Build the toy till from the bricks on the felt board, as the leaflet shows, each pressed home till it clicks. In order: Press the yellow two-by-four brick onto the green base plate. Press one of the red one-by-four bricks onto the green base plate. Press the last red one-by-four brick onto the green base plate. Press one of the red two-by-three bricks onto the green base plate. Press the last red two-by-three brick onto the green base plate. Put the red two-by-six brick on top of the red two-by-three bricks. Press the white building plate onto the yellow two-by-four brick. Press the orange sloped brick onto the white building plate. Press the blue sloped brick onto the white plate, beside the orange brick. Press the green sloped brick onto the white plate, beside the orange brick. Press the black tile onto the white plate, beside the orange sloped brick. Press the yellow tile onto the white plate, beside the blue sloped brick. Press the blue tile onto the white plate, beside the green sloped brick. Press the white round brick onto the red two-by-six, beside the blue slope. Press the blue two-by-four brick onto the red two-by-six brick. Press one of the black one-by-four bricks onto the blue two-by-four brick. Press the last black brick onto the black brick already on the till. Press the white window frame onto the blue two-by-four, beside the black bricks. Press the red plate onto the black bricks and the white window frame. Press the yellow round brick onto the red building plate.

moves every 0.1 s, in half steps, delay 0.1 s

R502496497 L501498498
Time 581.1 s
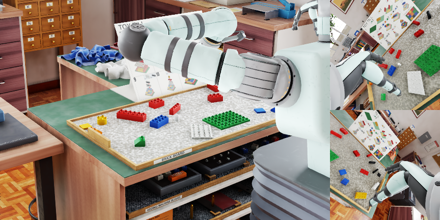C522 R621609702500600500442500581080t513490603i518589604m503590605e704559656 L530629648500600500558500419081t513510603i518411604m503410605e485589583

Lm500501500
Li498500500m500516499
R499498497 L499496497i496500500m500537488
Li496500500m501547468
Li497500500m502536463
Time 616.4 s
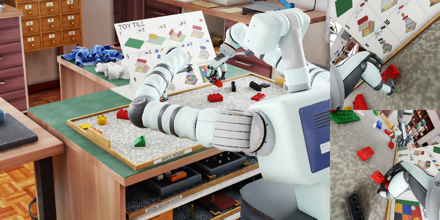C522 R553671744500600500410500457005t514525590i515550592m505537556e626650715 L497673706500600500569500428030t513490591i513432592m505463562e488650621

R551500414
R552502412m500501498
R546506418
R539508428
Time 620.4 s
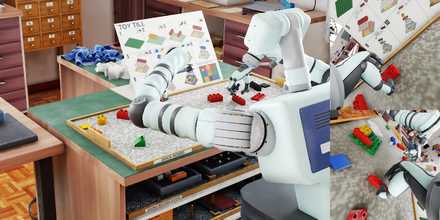C522 R570672716500600500410500457011t514522590i514557592m505536562e656656714 L497673706500600500569500428030t513490591i513432592m505463562e488651621

hold
R499488497500514500500t499494500i499506500
R499482497500528500500t499489501i499511500
R500480496500542500500t499487503i499515504
R502480497500554500500t499485509i499517511
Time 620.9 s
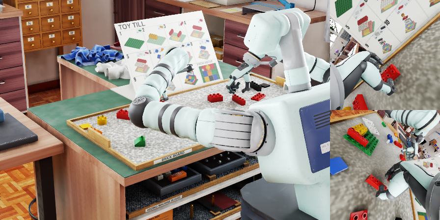C522 R570670716500600500406500466019t513517591i514562592m505536562e657654714 L497673706500600500569500428030t513490591i513432592m505463562e488651621

R502486497500558500500t500485512i500518512
R500492496500560500500t501485510i500512508
R500494496500562500500t501491505e504482500
R501496498500562500500t500497502
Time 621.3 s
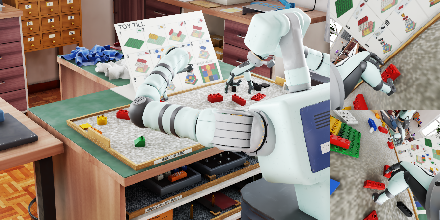C522 R570668715500600500401500516052t513496604i513586605m505536562e663647713 L497673706500600500569500428030t513490591i513432592m505463562e488651621

R499496497500562500500t499499500
R500496496500562500500i500499500
R500498496500562500500
R500496496500560500500
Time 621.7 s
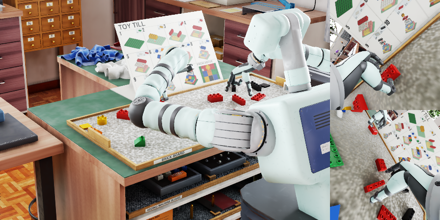C522 R570668715500600500420500559053t513494605i513584605m505536562e660641714 L497673706500600500569500428030t513490591i513432592m505463562e488651621

R500496496500556500500
R501498498500550500500
R499506497500538500500
R500510496502526501500
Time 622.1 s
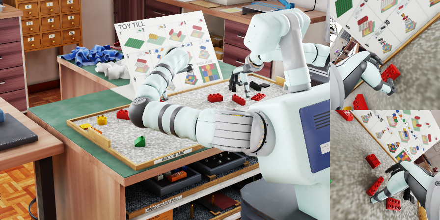C522 R570668715500600500449500586053t513494604i513584605m505536562e653636715 L497673706500600500569500428030t513490591i513432592m505463562e488651621

R502506497
R501500498501504498500
hold
hold
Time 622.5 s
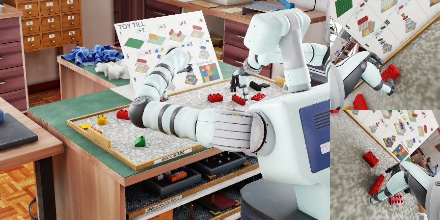C522 R570670715501600501457500590053t513494604i513584605m505536562e652635716 L497673706500600500569500428030t513490591i513432592m505463562e488651621

hold
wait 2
R502510497499498502500t500504499i500494497
R502524497497496501500t500505498
R501522498t500505496i500494494
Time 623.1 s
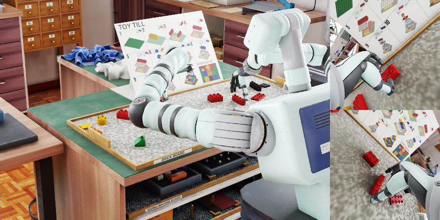C522 R570671715500600500457500590051t513495604i513582605m505536562e652636716 L497673706500600500569500428030t513490591i513432592m505463562e488651621

R501514498t500505494i500496494
Rt500504494i500496494
Rt500505494i500497496
Rt500503501i500497501
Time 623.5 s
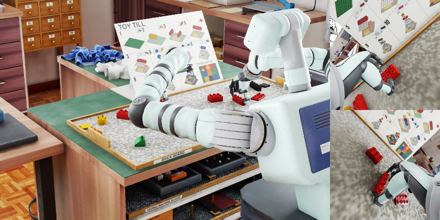C522 R571675715500600499455501590041t513502599i513575598m505536562e653638716 L497673706500600500569500428030t513490591i513432592m505463562e488651621

Rt500505503i500494502m500500498
R501498498t500508503i501490502m500500497
R501496498t500509501
R499490497t500510499i501491499m500500497
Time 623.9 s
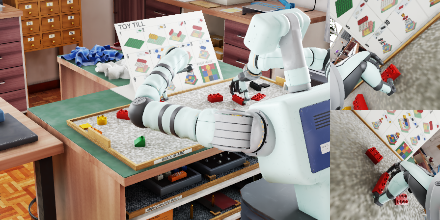C522 R571676715500600499455501590040t513502599i513574598m505536561e653639716 L497673706500600500569500428030t513490591i513432592m505463562e488651621

R499484497m500500497
R501474498
R499466494m500500497
R491468476500498500500
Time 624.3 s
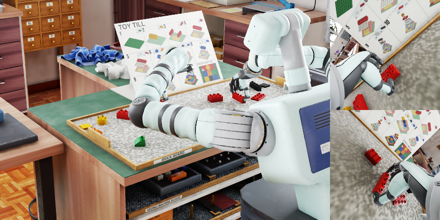C522 R571673715500600499455501590039t513503599i513574598m505536557e653637715 L497673706500600500569500428030t513490591i513432592m505463562e488651621

R483474452500494500500
R471476426500492500500m500500498e444486503
R462476409500492500500
R458484399500492500500
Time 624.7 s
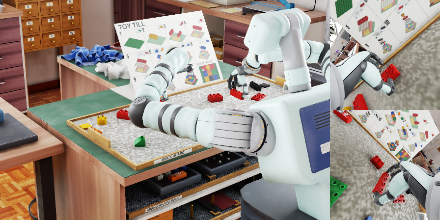C522 R567667706500600499452501588039t513503599i513574598m505537555e646632716 L497673706500600500569500428030t513490591i513432592m505463562e488651621

R459492395500490500500t501509500m500501499
R459496395499490502500
R458496397499490502500e404476474
R463496404500490500500e409480468
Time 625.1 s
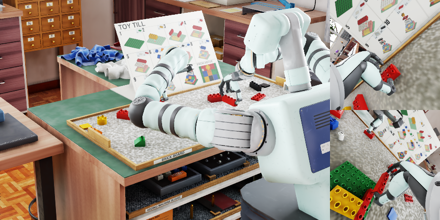C522 R556665681500600500446500584040t513503599i513574598m505537553e620622711 L497673706500600500569500428030t513490591i513432592m505463562e488651621

R469496417498492499500e426484468
R476496436497494501500
R485500456
R493508477
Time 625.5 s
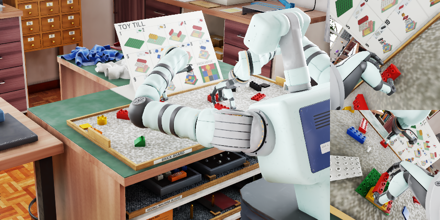C522 R549665664500600500441500581040t513503599i513574598m505537553e607617704 L497673706500600500569500428030t513490591i513432592m505463562e489651621

R500518493
R503524499500498500500
R503522499
R501512498
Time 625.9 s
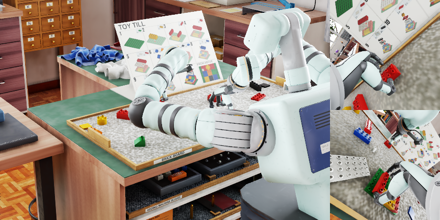C522 R549670663500600499441501581040t513503599i513574598m505537553e605620704 L497673706500600500569500428030t513490591i513432592m505463562e489651621

R501502498
hold
hold
hold
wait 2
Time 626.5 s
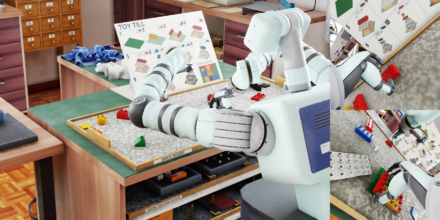C522 R549671663500600499441501580040t513503599i513574598m505537553e605621704 L497673706500600500569500428030t513490591i513432592m505463562e488650621

R503496499
hold
R503498499
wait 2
R502502501505502496500
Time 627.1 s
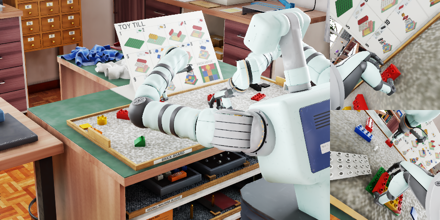C522 R549671663500600499441501580040t513503599i513574598m505537553e605621705 L497673706500600500569500428030t513490591i513432592m505463562e488650621

R503506502510502492500
R502504501506502494500
hold
R503502499e498518503
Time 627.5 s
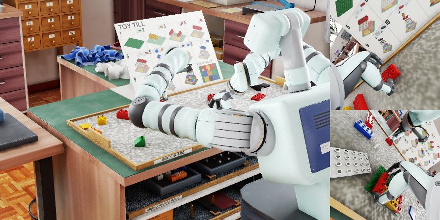C522 R549673664504600503442500581040t513503599i513574598m505537553e604619703 L497673706500600500569500428030t513490591i513432592m505463562e489650621

R503504499e498518503
R501502498e500514504
Re499512502
hold
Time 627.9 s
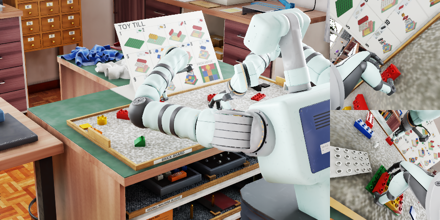C522 R549674664504600503442500581040t513503599i513574598m505537553e603620703 L497673706500600500569500428030t513490591i513432592m505463562e488651621

hold
R503502499497500501500t501512500i500489499
R503502499494500501500t502521498i501482496
R503506499t502526497i502477495
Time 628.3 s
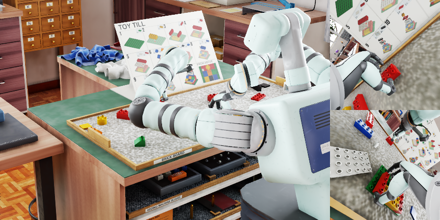C522 R549674664503600501442501581039t513503599i512574598m505537553e604622704 L497673706500600500569500428030t513490591i513432592m505463562e489651621

R503512499t503526497
R503514499t503526496i503478495
R503516499
hold
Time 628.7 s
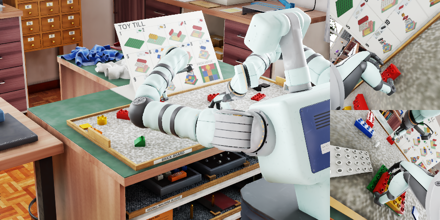C522 R549675664503600501442501581039t513503598i513573597m505537553e604623704 L497673706500600500569500428030t513490591i513432592m505463562e489651621

Rt502525497
R503504499
R503500499
R503500499
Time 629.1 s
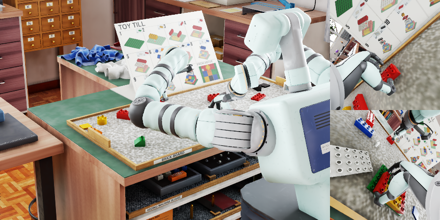C522 R549675664503600501442501581039t513503597i513573596m505537553e604622704 L497673706500600500569500428030t513490591i513432592m505463562e489651621

hold
hold
hold
R501498498t501519499i501483498 L504510498t500497500i500503500
R501496498t500506500i500494500 L504520498498500499500t500494500i500505500
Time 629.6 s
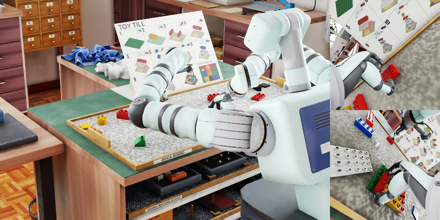C522 R549675664503600501442501581039t513503598i513573596m505537553e604622704 L497673706500600500569500428030t513490591i513432592m505463562e489651621

Rt500499501i500500501 L503518499i501505500
Rt500499502i500501502 L501510498i501505500
R504496498t500499503i500502503 L502504497i501505500
Rt500499503i500502504 Lt500499500i500505500
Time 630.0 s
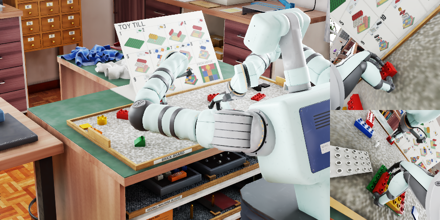C522 R549675664503600501442501581042t513501599i513575598m505537553e604622704 L497677706500600499569499428021t513484591i514438592m505463562e489653621

R501494498t500496505i500504507m500500501 Lt500503500i500505500
R501490498t502492504i501508506m500499505 Li500505500
R501486498t501492502i501508503m500499506 Lt500499499i500501499
R501482498t500495500i501507499m500499506 Lt501495499i501502498m500500498
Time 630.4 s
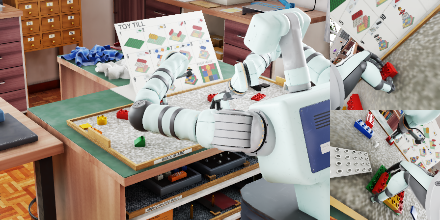C522 R549673664504600501442501581055t514493604i513585605m505536557e604620704 L497677706500600500569499428020t513486591i514443592m505463562e489653621

R503478499t499497499i500503499m500500505 Lt501493498i501504497m500500497
R503478499e505500503 Li501505498
R501484498 Lt500494499i501507498m500500497
hold
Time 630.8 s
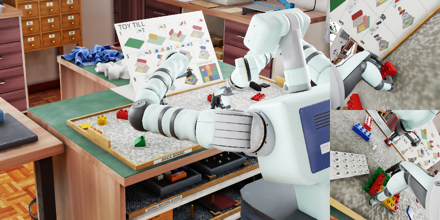C522 R549670664503600501442501581057t513491604i513585605m505536562e605618704 L497678706500600500569499428017t514482590i514442591m505463560e488653621

Lm500500497
hold
hold
Lm500500498
hold
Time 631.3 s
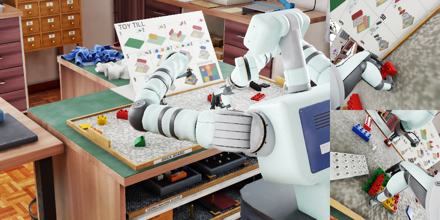C522 R549669664503600501442501581058t513490603i513585605m505536562e605618704 L497677706500600500569499428017t514482591i514442592m505463556e488653621

L503498499
Lm500500498
hold
hold
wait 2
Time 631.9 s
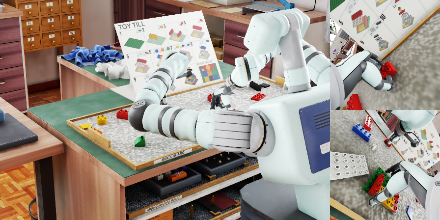C522 R549669664504600501442501581058t513490603i513585605m505536562e605618704 L497678706500600500569499428017t514482591i514442592m505463553e488653621

hold
R503488499t500508500i500496499 L503490499
R504478500t500512497i499490493 L503484499
R519474512502492501500t500514490i500488490 L502472497
R538478526501484503500t500513487i500490487 L505464496
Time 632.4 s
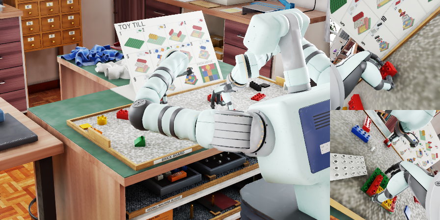C522 R550667664503600501441501581044t513500602i513576602m505536562e606617704 L497676706500600499569499428017t514482591i514442592m505463553e489652621

R559480541499476502500t500506497i500499500e589546550 L524470487500502500500
R573480554500468500500t500500498i500501498e615568554 L545480473500504500500
R579480558500466500500t500501498i500499498e634574545 L567486459500506500500
R583482560499464502500t500501499i501497497e649574525 L585488449500506500500
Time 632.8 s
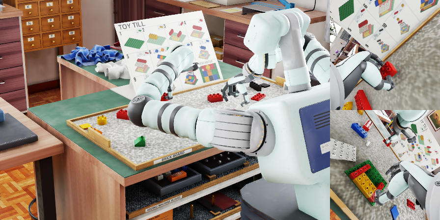C522 R563663674502600501426500567034t513508595i513572596m505536562e625624713 L504670702500600500568500426017t514482591i514442592m505463553e488649621

R583482560499464502500t500499498i500499498e654570505 L593490444500506500500
R583482560500464500500t500501498i500501500e652562485 L597494442498508499500
R582480562500464500500t500503499i500498500e647550466 L596496439498508499500
R580484561500464500500t500502498i500499498e631542454 L593500440498508499500
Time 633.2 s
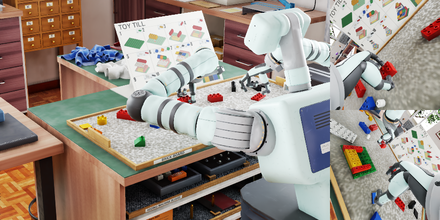C522 R581659688500600501410500544032t513509592i513570593m505536562e659638714 L524669690500600501564501423017t514482591i514442592m505463553e487645620

R574488555500466500500t500501500i500499500e602538452 L587502446498508499500
R564492549500472500500t500503499i500497499m500500498e572538460 L576502453498506499500
R548496536500480500500t500499500i499500500m500500501e542542474 L558502463498504499500
R535500524500486500500t500502500i500498499m500500499 L540504473
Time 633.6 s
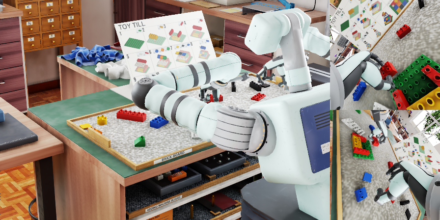C522 R598657700499600501402499520028t513511591i513567592m505536561e685649703 L543671679500600501559501420017t514482591i514442592m505463553e491636625

R517500510499492497500t500499499i500501499m500500501 L519510484498502499500
R505498503 L507514493
L500510496
L499502497498500499500
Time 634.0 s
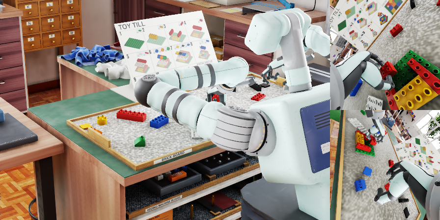C522 R600658702500600500401500516028t513511591i513568591m505536562e686651702 L546673677500600500559500419017t514482591i514442592m505463553e492636626

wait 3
L499496497
hold
R498496496 L499496497t499495498i501507498m500499499
R497496493 L498496496
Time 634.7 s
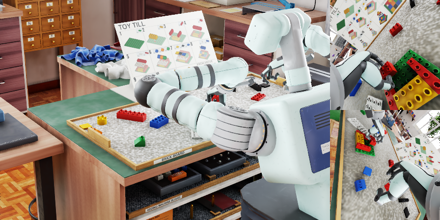C522 R600658702500600500401500516029t513511591i513568591m505536562e686651702 L546673677500600499559499419017t514482591i514442592m505463553e492636626

hold
L499496497
hold
hold
L503500495504496500500
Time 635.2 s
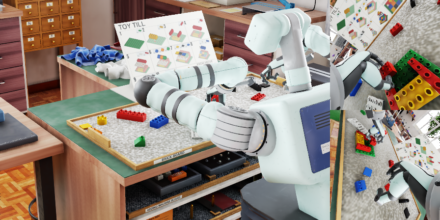C522 R600657702500600500401500516029t513511591i513568591m505536562e686650702 L545673677500600499559499419017t513481591i514442592m505462552e492636626

L504504493506494501500
L503504495
L500502496
L499502497
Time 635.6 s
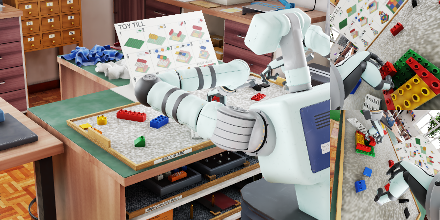C522 R600657702500600500401500516029t513511591i513568591m505536562e686650702 L546674676499600502561502421017t513481591i514442592m505462552e493636626

L499504497
hold
hold
L499498497t500497499i501506498
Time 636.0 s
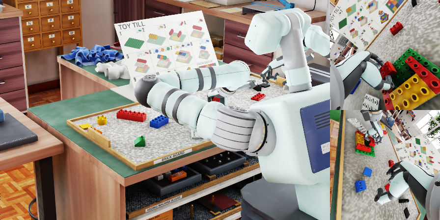C522 R600658702500600500401500516029t513511591i513568591m505536562e686650702 L546675676500600502561502421017t513481591i514442592m505462552e493636626

L499496497t500499500i500502500
Lt500501500i500499500
L501496498502500501500t500502500
Lt500502500i500498500
L499492497t500503500i500498500
L500474496t499505500i499494499m500500502
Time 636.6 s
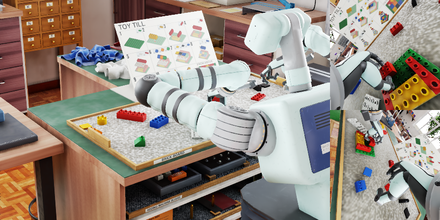C522 R600657702500600500401500516029t513511591i513568591m505536562e686650702 L546675676499600502561502421020t513484591i514440592m505462552e493636626

L498458499t500503499i499495499m500501505e499484497
L484472514t500501499i499497499m500502506
L472494527m500501506
L477508519m500500505
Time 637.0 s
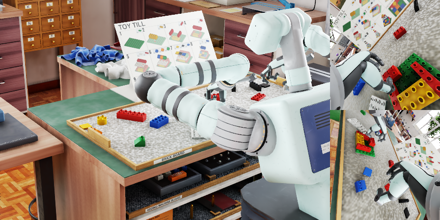C522 R600657702500600500401500516029t513511591i513568591m505536562e686650702 L545669678499600502561502421025t513487590i513435591m505464557e492633625

L492510505500500500500
L501512498
L502518497m500500501
R501498498 L500524496t502500500
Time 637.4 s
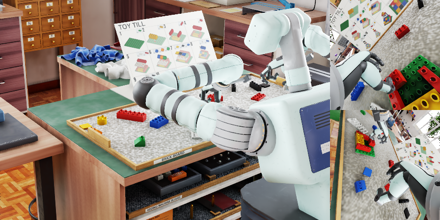C522 R600657702500600500401500516029t513511591i513568591m505536562e686650702 L542672681499600502561502421025t512486590i513435591m505464561e492637625

L498530499t502500501
L498526499t503501501
L498522499t503502502
L497504501e501510503
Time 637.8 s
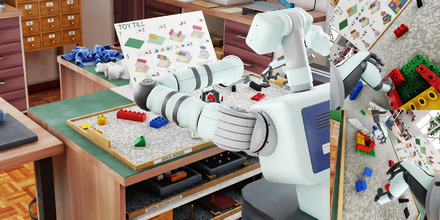C522 R600657701500600500401500516029t513511591i513568591m505536562e686651702 L542673680500600502561501421022t512484589i513435591m505464562e491639625

L497486501e501496503
L498482499t502502502
Lt500501500
Lt499500499
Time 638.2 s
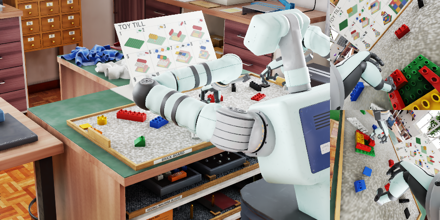C522 R599658703500600500401500516029t513511591i513568591m505536562e686650702 L541671681500600501561501421025t515487591i513435591m505464562e491637625

hold
Lt499502500i500497500
L501494498t499503500i500496500
L497488498500502500500
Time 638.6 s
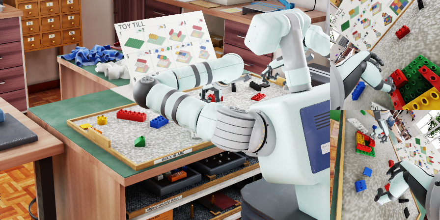C522 R600658702500600500401500516029t513511591i513568591m505536562e686650702 L542671681499600502561502421026t514488591i513434591m505464562e492637625

L477484495500510500500
L455484493500520500500
L427484493500532500500
L406484492498540499500e455588428
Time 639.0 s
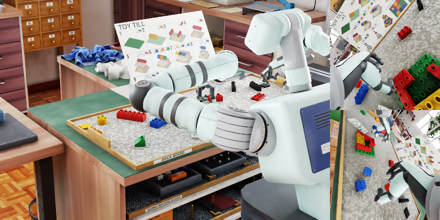C522 R600657702500600500401500516029t513511591i513568591m505536562e686650702 L535668680499600502551502414029t513489591i513431591m505464562e485644617

L396484490500544500500e463586426
L393484491502546501500e473572429
L393488491499548502500e483558443
L393488491499546502500e492544455
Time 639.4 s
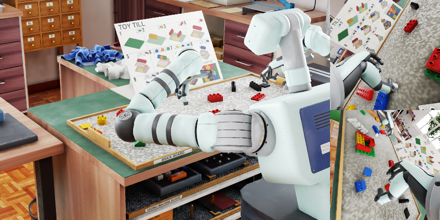C522 R600658702500600500401500516029t513511591i513568591m505536562e686651702 L515665679501600502524501403029t513489591i513431591m505464562e479657605

L396492490499546502500e496532469
L501498498500500500500
L497494498
hold
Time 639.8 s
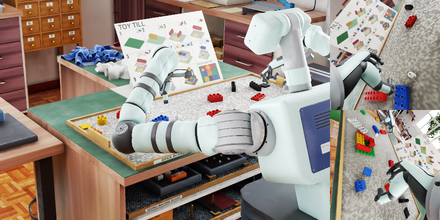C522 R600658702500600500401500516029t513511591i513568591m505536562e686651702 L503663679501600501508501400029t513489591i513431591m505464562e478661599

hold
hold
hold
L503498499
